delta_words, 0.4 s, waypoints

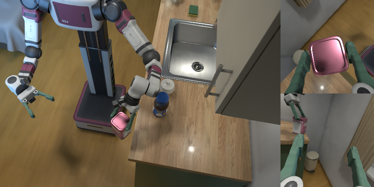R -422 1036 556, 78 -4 -62, -62 -1 -78, 100. L -54 1044 492, -37 84 -40, -73 1 69, 81. Camera 2162, 3 85 52, 100 -3 0

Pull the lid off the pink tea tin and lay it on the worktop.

R left 1 tipaway 0 L left 139 up 40 away 1 cw 9 tipleft 1 close 9
